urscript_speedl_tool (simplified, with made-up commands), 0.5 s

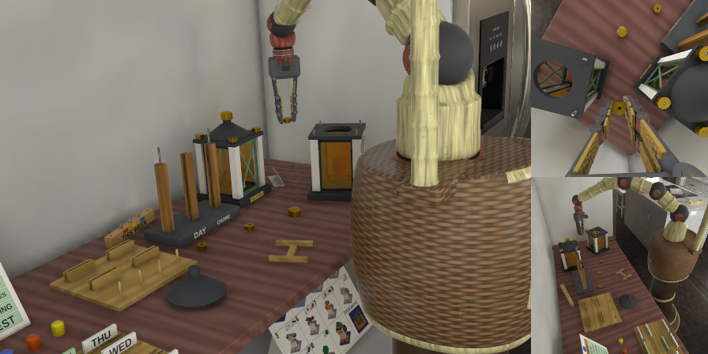R 34 454 1977, 0 100 0, -100 0 -10, 26. Base. Camera 697, -2 31 95, 100 7 0

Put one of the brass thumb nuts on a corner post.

speedl(in_tool([-0.008, -0.040, -0.019, 0.00, 0.01, -0.68]), a=5)
rq_move(230)
set_base([0.000, 0.000, 0.000])
